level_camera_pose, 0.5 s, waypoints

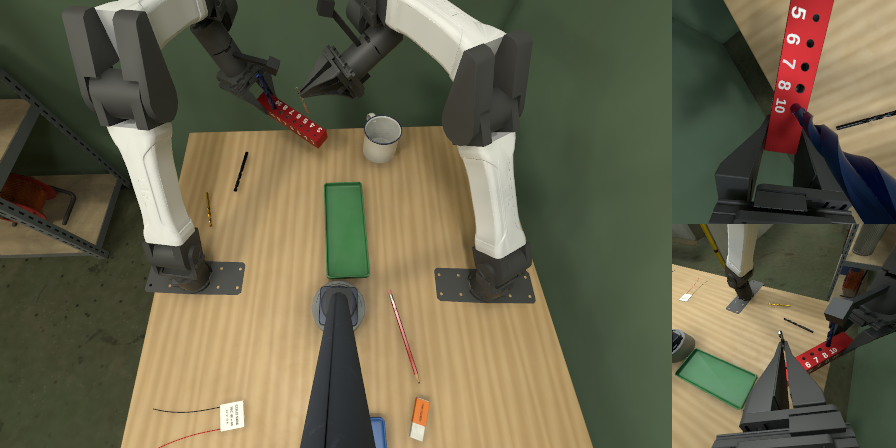R -59 412 470, -76 53 -38, -51 -12 85, 4. L -155 524 552, 32 95 0, -61 20 -76, 36. Camera 623, 0 91 42, 100 0 0
R485603367424553462449488585004 L461631388532595500439520424036

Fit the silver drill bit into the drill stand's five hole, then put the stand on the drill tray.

R480609368422550462453495588000 L461631388532595500439520424026
